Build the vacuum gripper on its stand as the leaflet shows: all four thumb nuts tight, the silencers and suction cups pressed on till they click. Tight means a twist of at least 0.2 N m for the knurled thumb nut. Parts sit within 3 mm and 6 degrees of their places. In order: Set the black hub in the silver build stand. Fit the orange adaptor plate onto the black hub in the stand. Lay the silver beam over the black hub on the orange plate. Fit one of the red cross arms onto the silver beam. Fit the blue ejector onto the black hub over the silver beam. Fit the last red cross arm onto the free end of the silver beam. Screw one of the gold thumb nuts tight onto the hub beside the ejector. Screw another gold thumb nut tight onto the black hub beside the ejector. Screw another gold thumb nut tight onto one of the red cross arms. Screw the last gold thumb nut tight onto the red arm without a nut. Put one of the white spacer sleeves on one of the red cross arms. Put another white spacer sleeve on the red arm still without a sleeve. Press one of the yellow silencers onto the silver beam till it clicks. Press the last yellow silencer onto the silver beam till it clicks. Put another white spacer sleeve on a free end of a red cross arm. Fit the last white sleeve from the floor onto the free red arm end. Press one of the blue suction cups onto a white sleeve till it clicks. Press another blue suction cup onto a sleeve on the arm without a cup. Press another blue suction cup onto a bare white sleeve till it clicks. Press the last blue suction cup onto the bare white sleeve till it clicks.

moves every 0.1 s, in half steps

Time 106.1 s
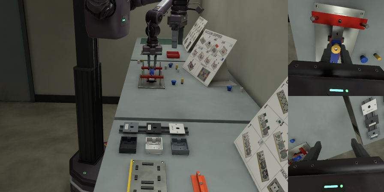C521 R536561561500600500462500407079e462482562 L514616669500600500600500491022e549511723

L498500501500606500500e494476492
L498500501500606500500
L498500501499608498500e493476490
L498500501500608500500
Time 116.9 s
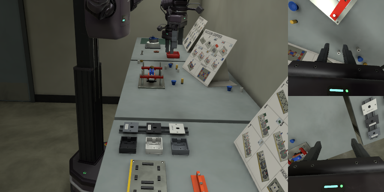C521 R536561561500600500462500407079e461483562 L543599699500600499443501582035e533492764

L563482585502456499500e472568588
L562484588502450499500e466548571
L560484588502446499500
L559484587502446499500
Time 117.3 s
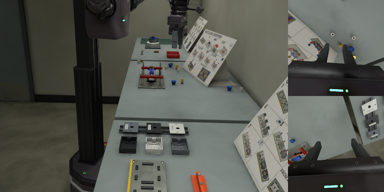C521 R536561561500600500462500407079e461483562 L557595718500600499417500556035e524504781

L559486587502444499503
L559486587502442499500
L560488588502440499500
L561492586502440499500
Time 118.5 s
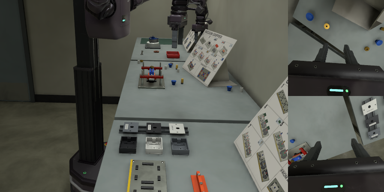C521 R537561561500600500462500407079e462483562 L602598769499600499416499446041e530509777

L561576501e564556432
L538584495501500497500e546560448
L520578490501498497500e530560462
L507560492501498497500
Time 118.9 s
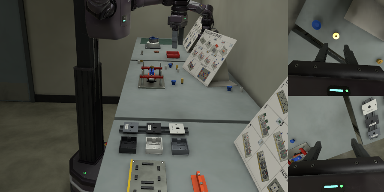C521 R537562561500600500462500407079e461483562 L612615769499600499417499444041e540522767

L500540496501498497500
L498520496
hold
L498498496500500500500
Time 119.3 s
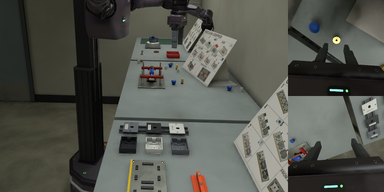C521 R536561561500600500462500407079e461483562 L612621769500600500418500443041e541525766

hold
hold
hold
hold
L495496498
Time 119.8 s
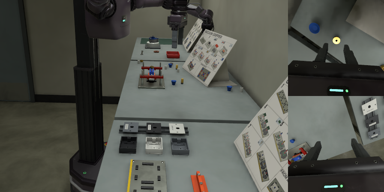C521 R536561561500600500462500407079e461483562 L612621768500600500418500443041e541525765

L494496496
hold
hold
hold
L497518499
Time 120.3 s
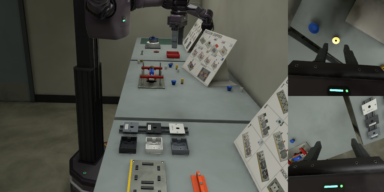C521 R536561561500600500462500407079e461483562 L612621768500600500418500443041e541525766

L497536499
L497544499
L499542498
L497536499
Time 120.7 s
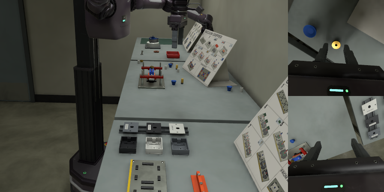C521 R537561561500600500462500407079e461483562 L612630768500600500418500443041e543530763

L495528498
L496516500
hold
hold
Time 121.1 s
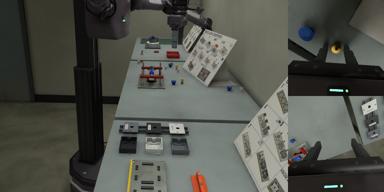C521 R536561561500600500462500407079e461483562 L612635768500600500418500443041e543533761

L495498498500500500460
hold
hold
hold
hold
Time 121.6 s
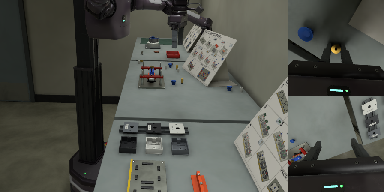C521 R536561561500600500462500407079e461483562 L612635768500600500418500443024e543533761

hold
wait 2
L496474500
L496452500
L496444500
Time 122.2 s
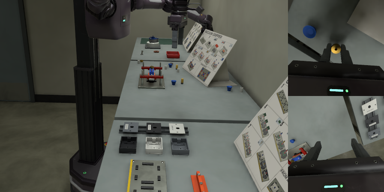C521 R537561561500600500462500407079e461483562 L612628768500600500418500443024e542530763

L496446500500498500500
L494460501500490500500
L489476505500478500500
L475482517500466500500
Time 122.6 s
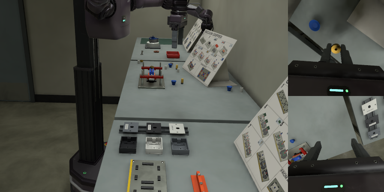C521 R536561561500600500462500407079e461483562 L611621769500600500425500434024e541525767

L457482530500458500500
L433480536500452500500
L412480531498448501500
L406480505498444501500
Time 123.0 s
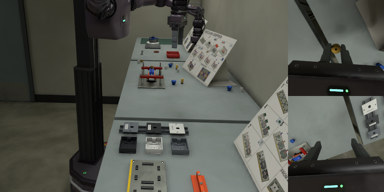C521 R536561561500600500462500407079e461483562 L596617776500600499455500410024e528523783

L407482475500440500500
L417484446501434502500
L429486426499432503500
L437490415499434503500
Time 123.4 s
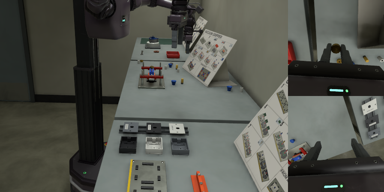C521 R536561561500600500462500407079e462483563 L579614763500600500504500400024e515525793

L442490411498436501500
L446490406498436501500
L449490407498436501500
L452492405500440500500e531488478
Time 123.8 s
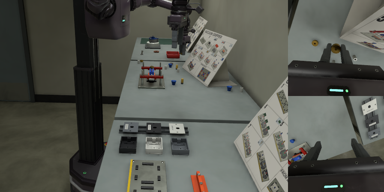C521 R536561561500600500462500407079e462483563 L567612743501600500550499413024e515525793

L454492404501440502500
L456492403499440503500
L456492403498442501500
L454492404498444501500e553480453
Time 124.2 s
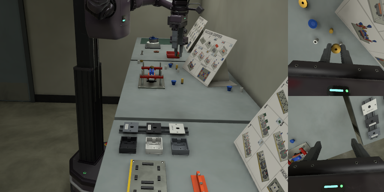C521 R537562561500600500462500407079e462483563 L558611721500600500582500443024e524523786

L454492404498446501500e559464439
L455492406500448500500e560468432
L452492405500448500500e557470422
L451494406498450501500e552472416
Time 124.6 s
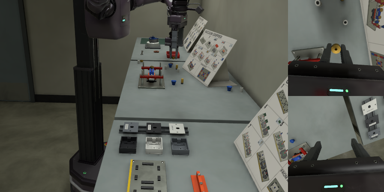C521 R536562561500600500462500407079e462483562 L548609700501600500598499480024e537516771

L452492408498452501500e546470405
L448492410498454501500e541480403
L445492413500456500500e536492406
L442494415498460501500e526488400
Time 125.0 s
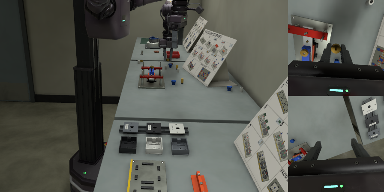C521 R536562561500600500462500407079e461483562 L537608680500600500599500513024e546512750

L438494417498462501500e518482397
L434494421498466501500e511494401
L433496424498468501500e504506402
L435502434500470500500
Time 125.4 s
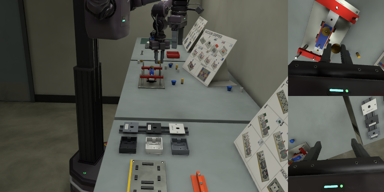C521 R536562561500600500462500407079e461483563 L522607662500600500592500538024e549510727

L439506446500472500500
L455512464498474501500
L472516480498478501500
L487512493498486501500
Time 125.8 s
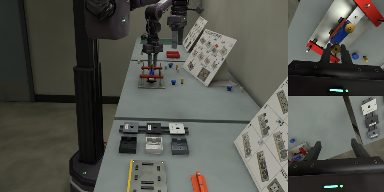C521 R536562561500600500462500407079e462483563 L514611654500600500584500554024e548514714

hold
hold
hold
hold
hold
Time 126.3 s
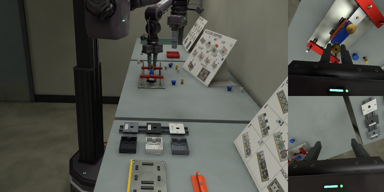C521 R536562561500600500462500407079e461483563 L514611654500600500583500555024e548515714

hold
L501500506
hold
hold
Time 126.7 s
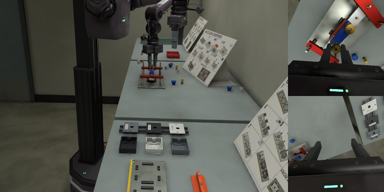C521 R536561561500600500462500407079e461483563 L514611655500600500583500555024e548515714

hold
hold
L495506503
L493512504
L495512503
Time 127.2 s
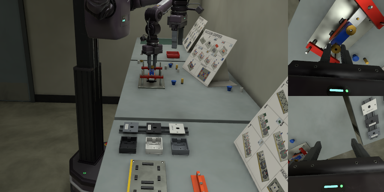C521 R536562561500600500462500407079e461483563 L513612655500600500584500555024e548516714

L497510504
L499508503
L499508503
hold
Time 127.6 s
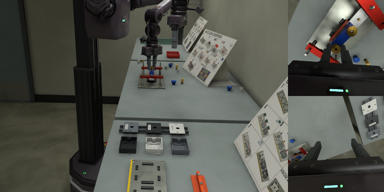C521 R536561561500600500462500407079e462483563 L513614655500600499583500555024e549517713

hold
hold
L499500503
L499492503
L499484503
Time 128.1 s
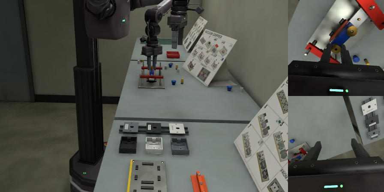C521 R536562561500600500462500407079e462483563 L513613655500600500583500555024e549517713

L499482503
L497488504
hold
hold
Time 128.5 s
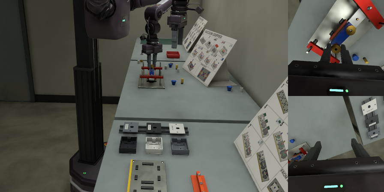C521 R536561561500600500462500407079e461483563 L513611655500600500583500555024e548515714

hold
L500506500
L501512502502500499500
L499512503
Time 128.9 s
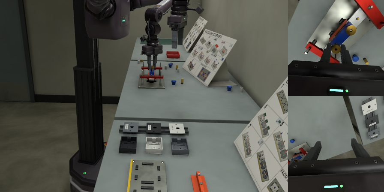C521 R536562561500600500462500407079e462483563 L514613655500600501583500555024e548516713

L496510502
L498508501
L499508503
hold
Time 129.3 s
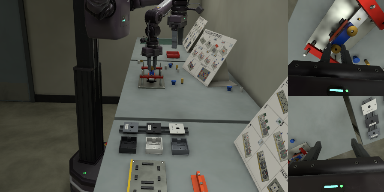C521 R536562561500600500462500407079e461483563 L514615655500600501583500555024e548518712

hold
hold
L499504503
L499508503500502500500e498498496
L499504503500516500500
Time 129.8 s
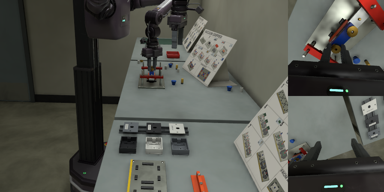C521 R536562561500600500462500407079e461483563 L514616655500600501584500555024e548517712

L499502503499536498500
L498502501500566500500
L499502503500594500500e496480493
L499502503500606500500
